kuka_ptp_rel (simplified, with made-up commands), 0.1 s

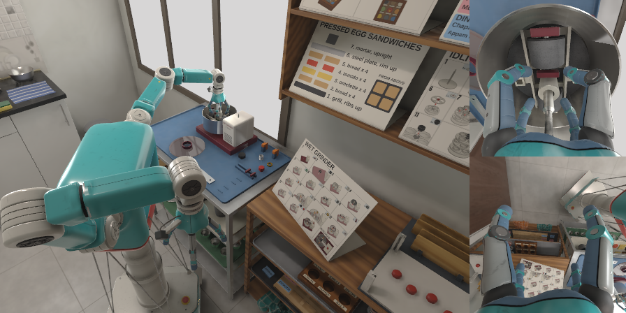R joints 9 147 9 107 -31 87 109, 315 -367 395, 0 0 -100, 0 100 0, 126, tips 0 -73 123, 72 0 123, 0 72 123, -72 0 123. L joints 71 97 -86 65 -69 78 61, 395 687 147, 1 -1 -100, 19 98 -1, 68, tips 0 40 123, 40 0 123, 0 -41 123, -40 0 123. Torso joints 416. Base. Camera 384 -833 1035, 5 78 -63, 100 -7 0

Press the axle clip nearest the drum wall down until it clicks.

R: PTP_REL {A1 -0.07, A2 0.00, A3 0.01, A4 -0.05, A5 -0.01, A6 -0.01, A7 -0.03}
L: PTP_REL {A1 0.28, A2 0.04, A3 0.09, A4 -0.43, A5 -0.12, A6 0.61, A7 0.76}
L: GRIP(67.1)
